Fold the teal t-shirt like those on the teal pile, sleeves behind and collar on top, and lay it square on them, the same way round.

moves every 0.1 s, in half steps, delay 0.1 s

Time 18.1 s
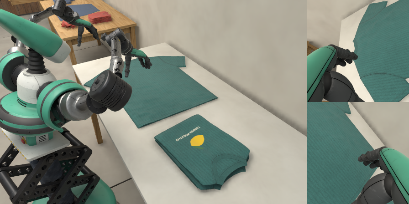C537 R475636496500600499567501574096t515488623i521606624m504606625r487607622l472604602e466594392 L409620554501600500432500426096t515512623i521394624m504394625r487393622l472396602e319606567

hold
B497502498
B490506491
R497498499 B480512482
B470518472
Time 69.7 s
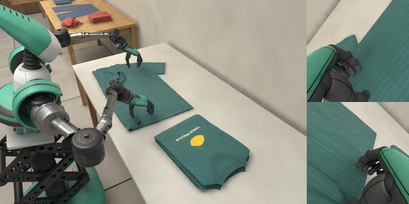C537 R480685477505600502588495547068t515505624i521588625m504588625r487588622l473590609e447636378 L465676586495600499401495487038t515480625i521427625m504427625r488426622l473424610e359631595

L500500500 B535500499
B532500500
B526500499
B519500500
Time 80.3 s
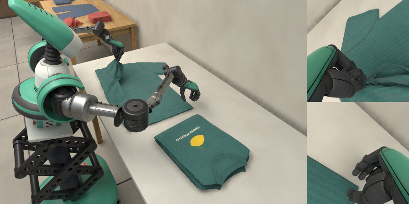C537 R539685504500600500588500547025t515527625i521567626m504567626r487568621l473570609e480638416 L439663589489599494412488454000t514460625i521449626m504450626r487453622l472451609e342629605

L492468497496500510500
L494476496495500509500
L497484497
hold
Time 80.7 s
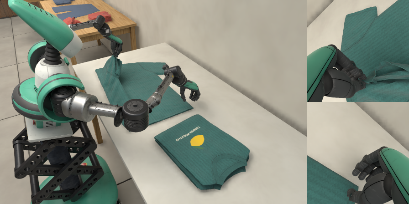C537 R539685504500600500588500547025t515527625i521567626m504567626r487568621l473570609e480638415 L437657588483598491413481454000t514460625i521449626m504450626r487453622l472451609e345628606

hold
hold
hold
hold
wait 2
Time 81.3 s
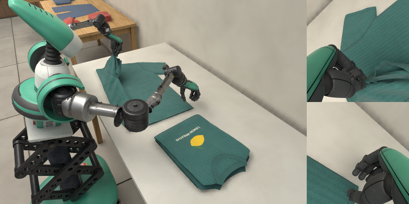C537 R539685504500600500588500547025t515527625i521567626m504567626r487568621l473570609e480638416 L437657588483598491413480454000t514460625i521449626m504450626r487453622l472451609e345627606

hold
L492500497499500503500
L484500492498500505500
L476500489495500509500
L472500486496500510500
L468500485494500511500
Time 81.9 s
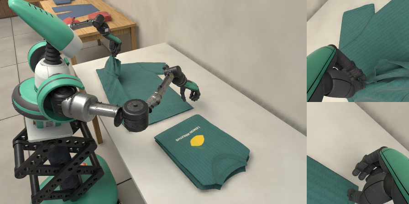C537 R539685504500600500588500547025t515527625i521567626m504567626r487568621l473570609e480638416 L433657586479597488414476455000t514460625i521449626m504450626r487453622l472451609e344628605

L464500482493500514500
L460500482493498514500
L458502478494500516500
L458502478492500516500
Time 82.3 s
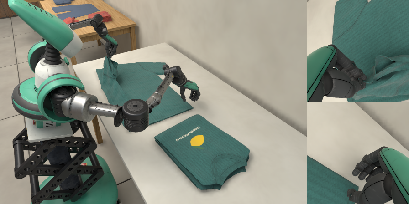C537 R539685504500600500588500547025t515527625i521567626m504567626r487568621l473570609e480638415 L427657583471595485417468455000t514460625i521449626m504449626r487453622l472451609e342628605

L458502478491500515500
L459500480493500514500
L462500481493500514500
L464500482493500514500
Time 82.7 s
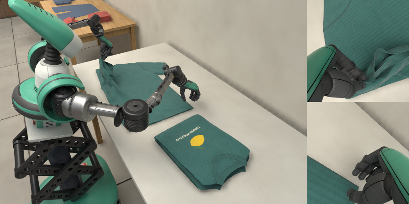C537 R539685504500600500588500547025t515527625i521567626m504567626r487568621l473570609e480638416 L417658578461590480421456458000t514460625i521449626m504449626r487453622l472451609e339629604

L470502485494500511500
L475502487495500509500
L481500491497500508500
L487500495
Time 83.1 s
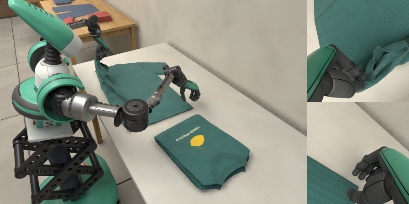C537 R539685504500600500588500547025t515527625i521567626m504567626r487568621l473570609e480638416 L411658575455586476424449460000t514460625i521449626m504449626r487453622l472451609e337629604

L495498498499500503500
hold
hold
L500500500
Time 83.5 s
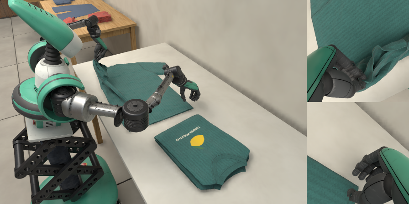C537 R539685504500600500588500547025t515527625i521567626m504567626r487568621l473570609e480638416 L410658575453585475425447460000t514460625i521449626m504449626r487453622l472451609e337629604

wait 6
L497490499
L497482497
L494476496
L491474495
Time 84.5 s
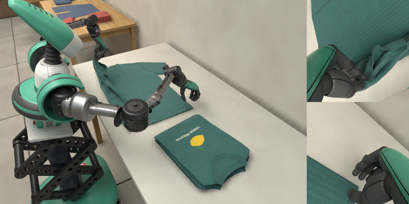C537 R539685504500600500588500547025t515527625i521567626m504567626r487568621l473570609e480638416 L410656574454585475425447460000t514460625i521449626m504449626r487453622l472451609e338629604

L489472494499500503500
L486474493
L484482492497500503500
L480490489497500503500
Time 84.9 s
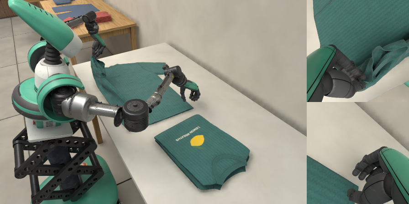C537 R539685504500600500588500547025t515527625i521567626m504567626r487568621l473570609e480638416 L407651573453585475425447460000t514460625i521449626m504449626r487453622l472451609e338628604

L475498487497500508500
L472506486495500509500
L470512485496502510500
L470514485496500510500
